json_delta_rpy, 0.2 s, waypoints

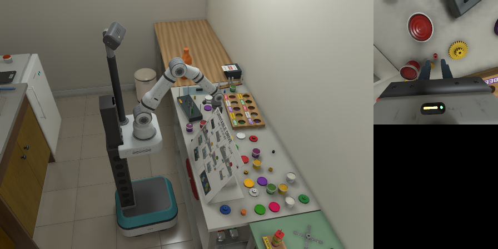R 576 6 65, 1 0 -100, 41 91 0, 26. Base. Camera -28 -1481 1462, 19 72 -67, 97 -24 1

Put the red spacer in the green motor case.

{"arm": {"position": {"x": -1.0, "y": -0.6, "z": -23.4}, "rotation": {"roll": 0.1, "pitch": 0.2, "yaw": 0.6}}}
